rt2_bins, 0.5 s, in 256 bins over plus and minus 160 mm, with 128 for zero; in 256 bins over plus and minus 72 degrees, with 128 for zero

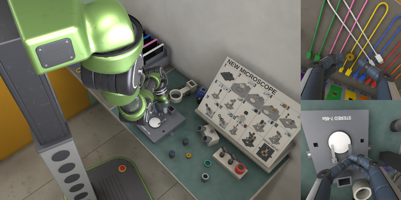R 378 91 787, -7 12 -99, -26 96 14, 0, tips 0 -6 144, 12 5 146, -12 9 147. L 254 641 770, 0 0 -100, -60 80 0, 33, tips 0 26 146, 12 -24 146, -12 -25 147. Base. Camera -59 -692 1991, 28 56 -78, 89 -45 0

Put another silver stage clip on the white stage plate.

0 129 128 119 128 130 129 255 128 128 128 128 128 128 128 128 128 128 128 128 128 128 128 188 128 128 128 128 128 128 128 128 128 128 128 128
